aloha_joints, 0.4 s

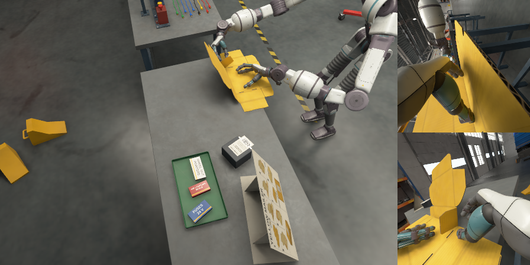R joints 62 33 -33 62 117 -56 -23, 836 -187 842, -17 85 -50, 93 31 21, 40, tips 21 27 153, 30 88 155, 6 88 154. L joints 50 35 -50 105 24 -24 -51, 758 19 818, 90 -4 -44, 0 100 -8, 117, tips 18 11 151, 30 -123 155, 6 -131 154. Torso joints 469. Base. Camera 1248 1320 2149, -7 -58 -81, -97 22 -8
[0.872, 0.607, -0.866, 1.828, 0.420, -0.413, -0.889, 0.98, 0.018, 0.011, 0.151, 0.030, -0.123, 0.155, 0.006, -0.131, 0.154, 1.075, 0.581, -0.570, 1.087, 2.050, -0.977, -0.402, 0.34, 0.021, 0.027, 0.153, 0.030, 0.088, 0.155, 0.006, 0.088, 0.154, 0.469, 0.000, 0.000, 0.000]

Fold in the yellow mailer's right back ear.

[0.876, 0.602, -0.875, 1.812, 0.414, -0.430, -0.894, 0.86, 0.026, 0.007, 0.153, 0.035, -0.114, 0.157, 0.006, -0.130, 0.154, 1.132, 0.481, -0.572, 0.967, 2.061, -1.065, -0.530, 0.34, 0.021, 0.026, 0.153, 0.030, 0.088, 0.155, 0.006, 0.089, 0.155, 0.469, 0.000, 0.000, 0.000]
